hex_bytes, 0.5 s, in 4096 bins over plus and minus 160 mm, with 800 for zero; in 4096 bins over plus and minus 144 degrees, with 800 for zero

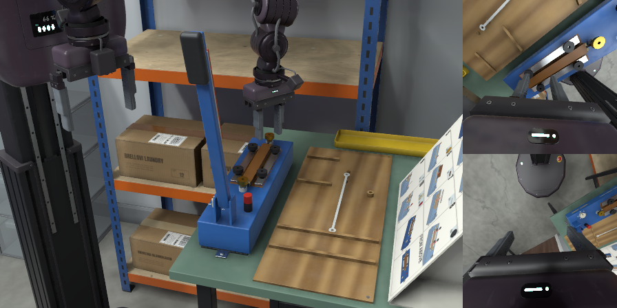R -232 352 843, 0 100 0, 72 0 69, 110. L 69 537 1142, 0 100 0, -85 0 -52, 42. Base. Camera 676, -1 46 89, 100 3 0

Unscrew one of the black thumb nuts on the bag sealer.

8008008008008008000007436BD91B7FE802A929E8800800800
